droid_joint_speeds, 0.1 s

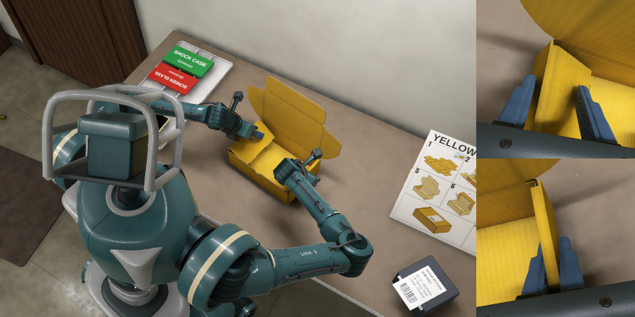R joints 64 33 -92 100 32 -70 -100, 522 -117 35, 54 -1 -84, -2 -100 0, 9. L joints 55 37 -76 104 34 -64 -106, 529 104 68, 56 -18 -81, 0 -98 22, 44. Torso joints 383. Base. Camera -171 -498 1366, 39 37 -84, 65 -76 -4

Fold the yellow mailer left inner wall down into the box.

[0.00, 0.00, 0.00, 0.00, 0.00, 0.00, 0.00, 1.00, 0.10, -0.27, -0.24, -0.20, -0.24, -0.48, -0.06, 0.71, 0.000, 0.000, 0.000, 0.00]
